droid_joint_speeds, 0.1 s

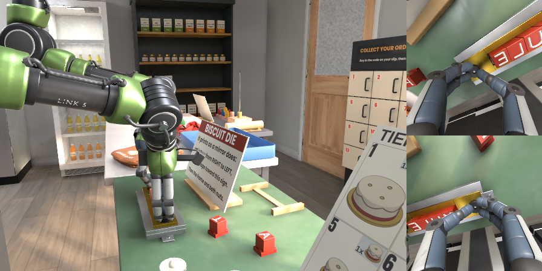R joints -27 -12 88 40 -60 104, 332 -23 46, 0 -1 -100, -5 -100 1, 7, tips 0 -11 142, 12 12 146, -12 15 146. L joints -2 -16 91 35 -94 60, 300 150 46, 0 0 -100, -48 -88 0, 7, tips 0 13 141, 12 -11 145, -12 -13 145. Torso joints 803. Base. Camera 344 -605 328, 12 97 -21, 99 -12 -2

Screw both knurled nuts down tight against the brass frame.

[-0.29, -0.15, 0.11, -0.94, 0.85, 1.95, 1.00, 0.000, 0.000, 0.000, 0.000, 0.000, 0.000, 0.000, 0.000, 0.000, -0.24, 0.16, -0.14, -0.54, -0.53, -0.99, 1.00, 0.000, 0.000, 0.000, 0.000, 0.000, 0.000, 0.000, 0.000, 0.000, 0.000, 0.000, 0.000, 0.00]
